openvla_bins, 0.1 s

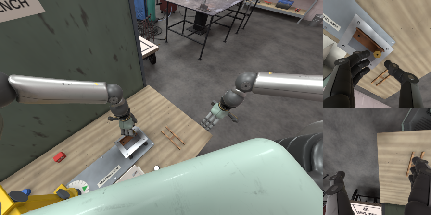R 312 54 711, 3 41 91, -70 66 -28, 126, tips 0 -86 138, 23 85 140, 0 85 140, -23 84 140. L -177 126 696, 1 56 83, 15 -82 55, 34, tips 0 27 145, 23 -25 147, 0 -25 146, -23 -25 147. Base. Camera 835, 0 -56 -83

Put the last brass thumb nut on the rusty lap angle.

128 128 128 128 128 128 255 128 128 128 128 128 128 128 128 128 128 128 128 121 126 120 130 127 127 77 128 130 128 128 126 128 128 126 128 128 126 128 128 128 128
